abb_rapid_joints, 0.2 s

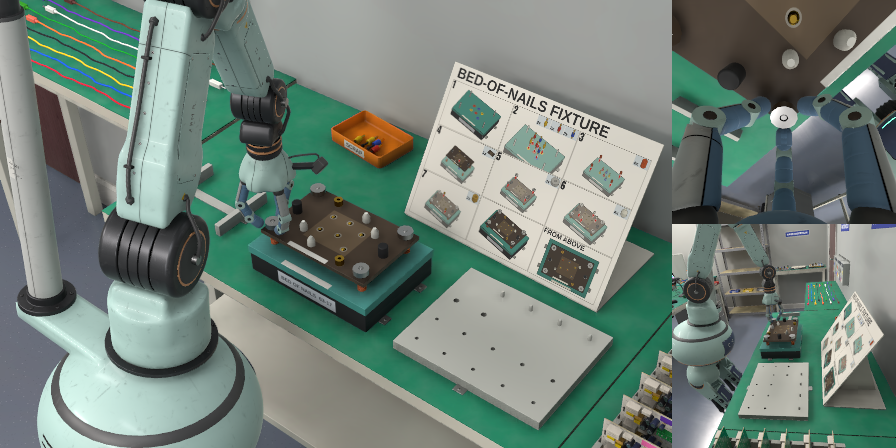R joints -18 14 136 -5 24 -167, 300 104 911, 0 0 -100, -98 -17 0, 31, tips 0 -24 146, 21 12 146, -20 12 146. Torso joints 281. Base. Camera -673 -949 2081, 56 52 -64, 65 -76 -5
MoveAbsJ [-18.1,13.5,135.9,-5.5,23.5,-167.1], vmax, fine, tool0;
g_MoveTo 31.4;
Set_thumb [0.0,-23.8,146.4];
Set_index [20.7,11.8,146.4];
Set_middle [-20.3,11.7,146.3];
Set_torso [281.2];
Set_base [0.0,0.0,0.0];

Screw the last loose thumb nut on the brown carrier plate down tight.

MoveAbsJ [-18.1,13.5,135.9,-5.4,23.5,-168.5], vmax, fine, tool0;
g_MoveTo 31.0;
Set_thumb [0.0,-24.1,146.3];
Set_index [20.1,12.1,146.4];
Set_middle [-20.3,11.5,146.2];
Set_base [-0.2,0.0,0.0];
